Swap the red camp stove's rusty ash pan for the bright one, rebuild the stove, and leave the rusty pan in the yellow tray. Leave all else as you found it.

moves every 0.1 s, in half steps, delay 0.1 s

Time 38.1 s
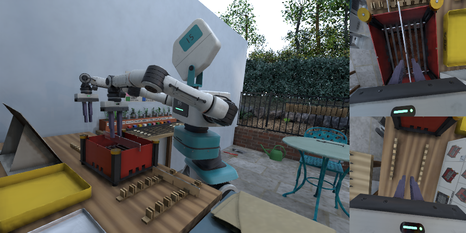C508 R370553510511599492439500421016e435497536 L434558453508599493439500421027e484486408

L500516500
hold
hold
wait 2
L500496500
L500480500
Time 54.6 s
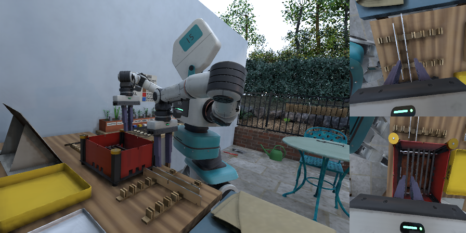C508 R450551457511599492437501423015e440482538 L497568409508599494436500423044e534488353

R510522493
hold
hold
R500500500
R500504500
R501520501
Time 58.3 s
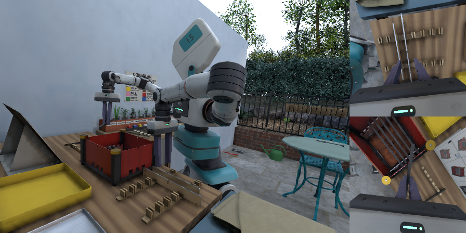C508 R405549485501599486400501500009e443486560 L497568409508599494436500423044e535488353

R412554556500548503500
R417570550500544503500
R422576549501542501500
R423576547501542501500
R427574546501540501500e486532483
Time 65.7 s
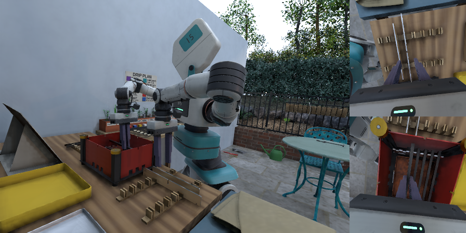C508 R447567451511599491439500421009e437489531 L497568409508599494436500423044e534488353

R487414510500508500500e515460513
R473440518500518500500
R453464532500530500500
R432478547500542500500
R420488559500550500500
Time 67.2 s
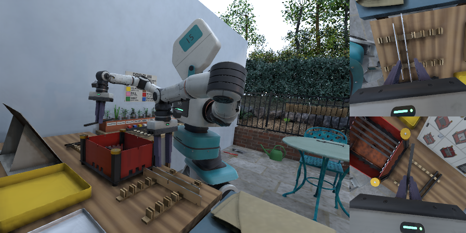C508 R393551490497599486404501529009e442487559 L497568409508599494436500423044e535488353

R434588547501540501500
R439588546499538501500
R444588540499536501500
R457578531501528501500e489530489
R476560515501514501500e492520489
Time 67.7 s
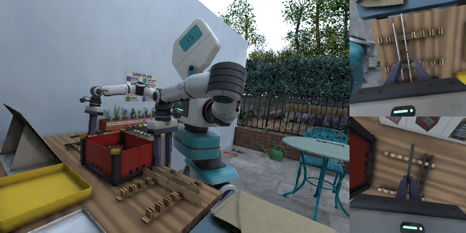C508 R377575503492599489421501561009e438498558 L497568409508599493436500423044e535488353

R490536504
R499514501
R501502499500500500500
hold
hold
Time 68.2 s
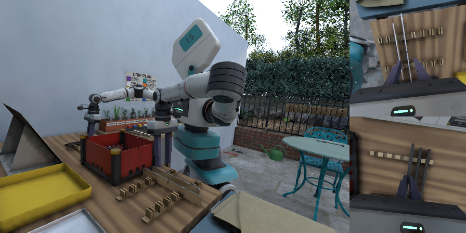C508 R374582504491599489423500564009e438500557 L497568409508599494436500423044e535488353

R500498500
R500500500
R500512500
R501526499
R501528499
R500522500
R500512500
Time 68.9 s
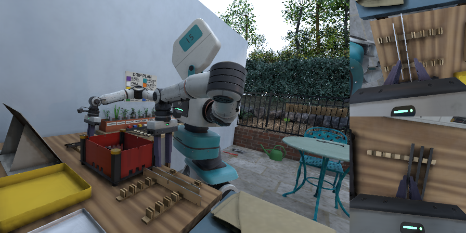C508 R374587504491599489423500564009e437502557 L497568409508599494436500423044e535488353

hold
hold
R501500499500502500514
R501500499500502500506
hold
hold
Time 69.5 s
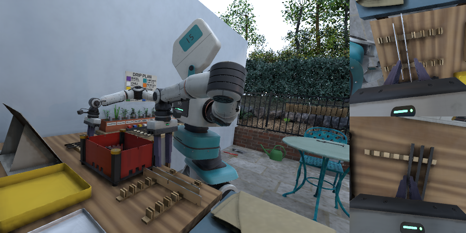C508 R374588504491599490423500564009e437503557 L497568409508599494436500423044e535488353

hold
R501500501500500500500
R501496501
R500474500
R504450496500496500500
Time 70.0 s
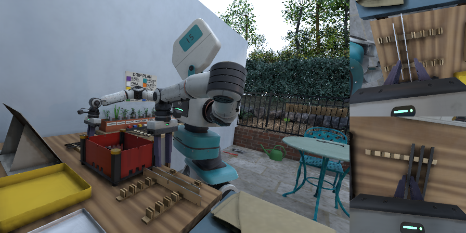C508 R375586504491599490423500564015e437502557 L497568409508599494436500423044e535488353

R520434483500486500500
R539430468500474500500
R560430450500462500500
R574430439500452500500e510462499
R580430433501446499500e507462487
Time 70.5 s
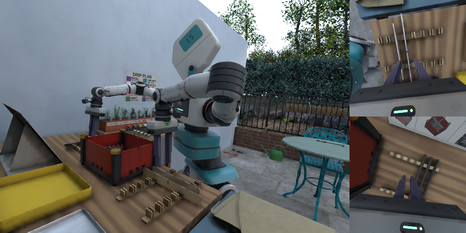C508 R387567493493599487408499540015e440492559 L497568409508599494436500423044e535488353

R581430432500446497500e504466479
R578434434500448497500
R574440439500450497500
R567460446499456499500
R558482451500460500500
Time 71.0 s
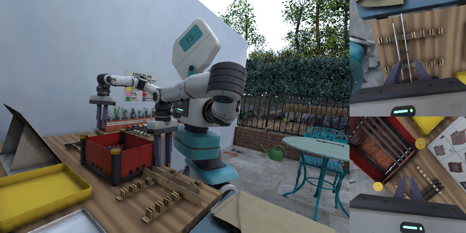C508 R407551476500599486400499493015e441485553 L497568409508599494436500423044e535488353

R566494444500456500500
R580498433500448497500
R587504429500444497500e495492446
R588510430500442500500
R584512432500444500500
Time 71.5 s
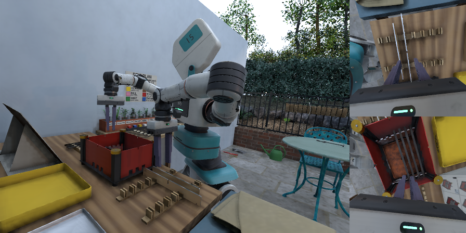C508 R429551458507599489416500446015e439483540 L497568409508599493436500423044e534488353

R578512434499446499500
R563510447499458499500
R544508465499472499500
R523504483499486499500
hold
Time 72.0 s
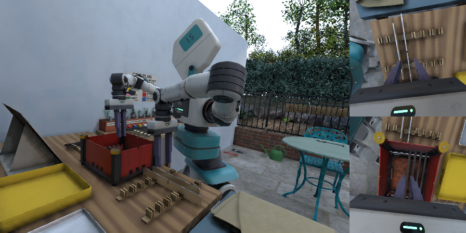C508 R444553446511599492439500421015e439485527 L497568409508599493436500423044e534488353

hold
hold
R500518500
R499540499
R497564500
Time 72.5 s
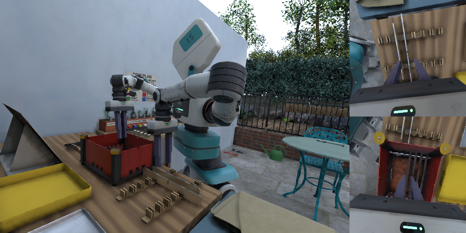C508 R443558446511599491439500421015e438487527 L497568409508599494436500423044e535488353

R499580501e492528494
R500576500
R500562500
R500546500
R500532500501500501484
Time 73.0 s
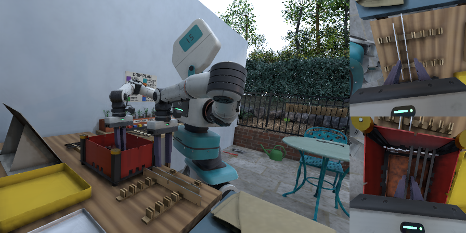C508 R443576446511599491439500421015e436494526 L497568409508599494436500423044e535488353

R500516500
R500504500
hold
hold
hold
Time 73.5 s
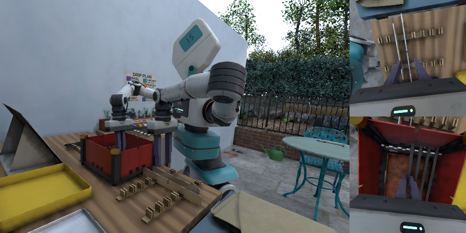C508 R443578446511599492439500421009e436495525 L497568409508599494436500423044e535488353

R500496500
R500480500
R500460500
R500432500
R500410500
R497400500
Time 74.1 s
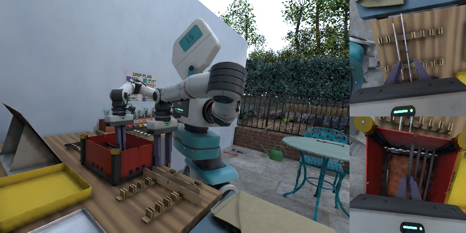C508 R443567446511599492439500421009e437489526 L497568409508599494436500423044e535488353

R494408506500504500500e515456510
R481434515500514500500
R467460527500524500500
R449480542500538500500
R433490554500548500500
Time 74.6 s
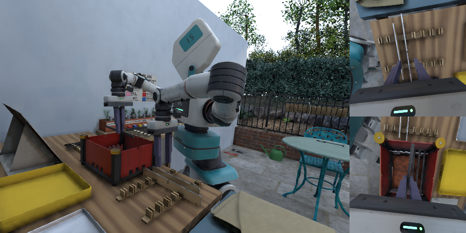C508 R438549450510599490428500430009e440482534 L497568409508599494436500423044e535488353

R424492560500554500500
R423490561500556500500
R424490563500556500500e508494551
R424492563501554501500e509494544
R424494563501554501500e508498537
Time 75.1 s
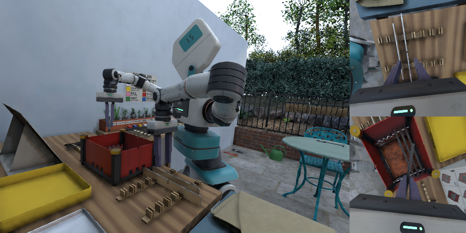C508 R418546467504599486403500476009e441482548 L497568409508600494436500423044e535488353

R424498563501556501500e507502533
R424502563501554501500e505504528
R427510560500552500500e503506523
R434534553500548500500
R442562549501542501500
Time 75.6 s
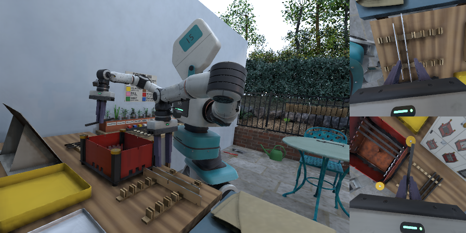C508 R397548484497599486404501527009e442484556 L497568409508600494436500423044e535488353

R444584546501540501500
R449594545501538501500
R453596541500534500500
R459592535499528501500
R473576524500518503500
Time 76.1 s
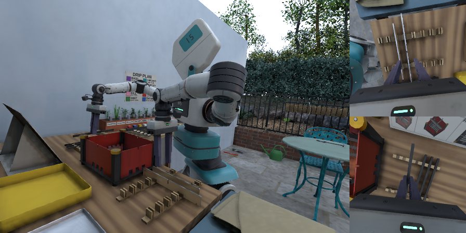C508 R383572497493599489419501559009e439495558 L497568409508599494436500423044e535488353

R489552511501510501500
R497524503e497504494
Re500496497
R501498499
hold
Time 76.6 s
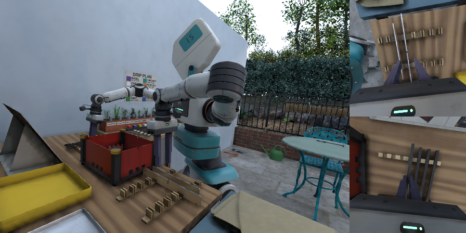C508 R380582499491599490423500564009e438498558 L497568409508599494436500423044e535488353

R500502500
R500514500
R500526497
R501528499
R500524500
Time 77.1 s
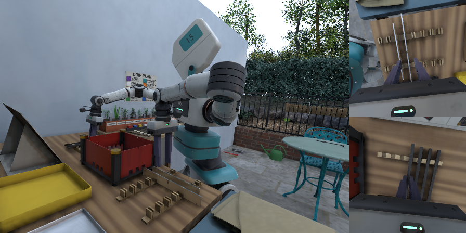C508 R380586499491599490423500564009e438500557 L497568409508599494436500423044e534488353

R500512500
hold
hold
hold
R503502500499500499515
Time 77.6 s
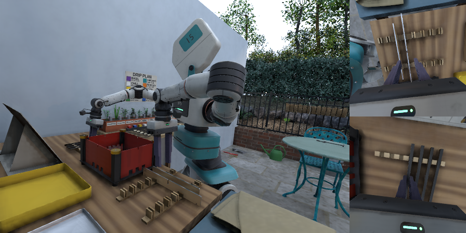C508 R380588499490599489423499564009e437501557 L497568409508599494436500423044e534488353

R503502500499500499506
hold
hold
hold
R500500500
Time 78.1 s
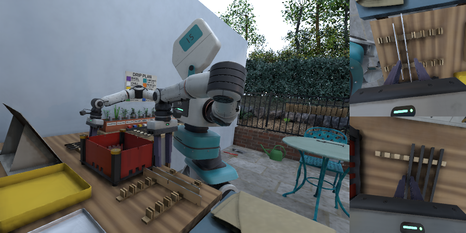C508 R380589499491599489423500564015e438501557 L497568409508599494436500423044e535488353

R500486500
R501460499
R511438489500492500500
R527426473500480500500
R544420457500466500500
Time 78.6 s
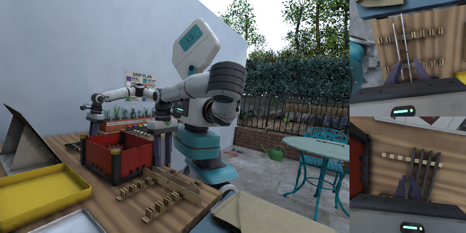C508 R383577496492599488419500558015e439496558 L497568409508599494436500423044e534488353

R559420443501454499500e507458485
R567420434501448499500
R570420431500446500500
R566430436500448500500
R556446445501456499500
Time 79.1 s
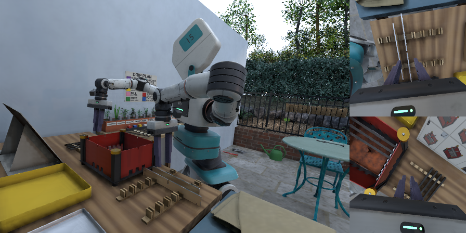C508 R401555479497599486401499515015e440486553 L497568409508599494436500423044e534488353

R553464448500460497500
R553482448499458499500
R560496441500454500500
R567502434500448500500e496494450
R574504430500444500500e496496445
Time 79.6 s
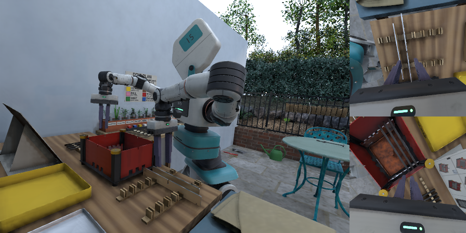C508 R417550463503599487404500471015e439484543 L497568409508599493436500423044e534488353

R576506429499442499500e496502442
R574510430499442499500
R570512431500444500500
R560512441500454500500
R544510457499466499500
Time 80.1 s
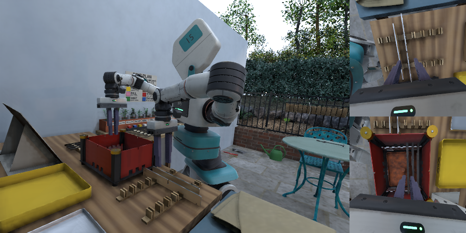C508 R436553444510599491431500427015e439485525 L497568409508599493436500423044e534488353

R527504473499480499500
R511502489500492500500
hold
R499500501
hold
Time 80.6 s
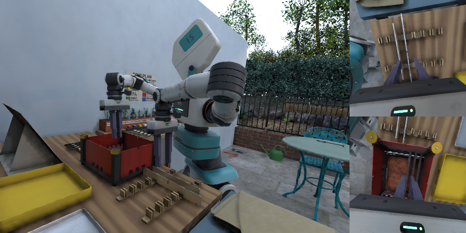C508 R439554441511599492439500421015e439486521 L497568409508599494436500423044e535488353

hold
R500518500
R500540500
R500566500
R500578500e490530498
